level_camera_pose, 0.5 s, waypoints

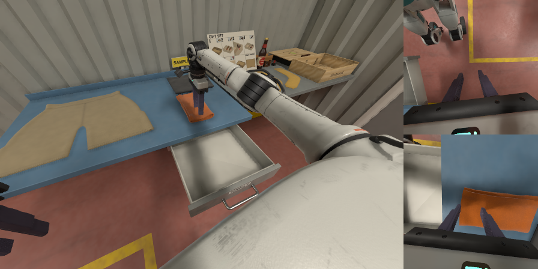R -17 405 579, 0 100 0, -36 0 93, 60. L -354 334 41, 0 100 0, -86 0 -52, 45. Base. Head -32 46. Camera 1281, 0 72 70, 100 0 0
R496601395500600500464500593060 L411583260500600500414500448045 B500500500 E500500

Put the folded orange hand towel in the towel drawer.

R496608397
